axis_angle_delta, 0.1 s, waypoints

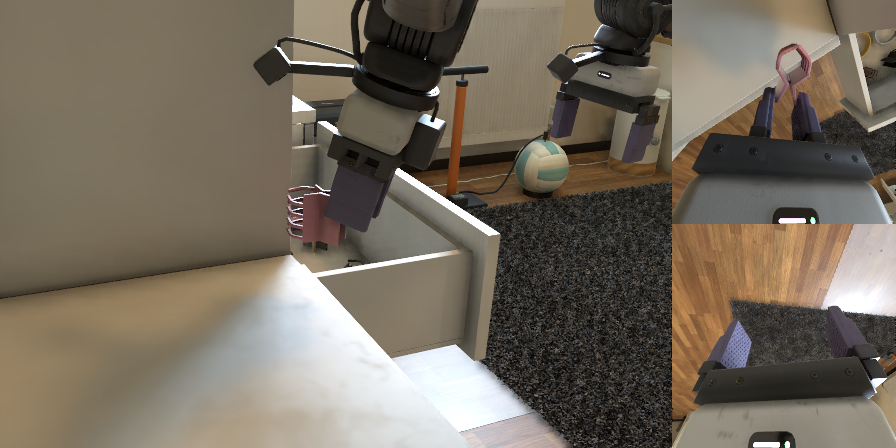R 501 59 227, 5 9 -99, 96 28 7, 94. L 322 507 265, 19 19 -96, 71 -70 0, 24. Camera -242 813 514, 82 -42 -38, -44 -90 4

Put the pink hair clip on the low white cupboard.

right position: 0.0 0.0 0.0
left position: -1.2 2.5 -0.8; rotation: 0.02 0.13 0.99 3.5; gripper: 2.3
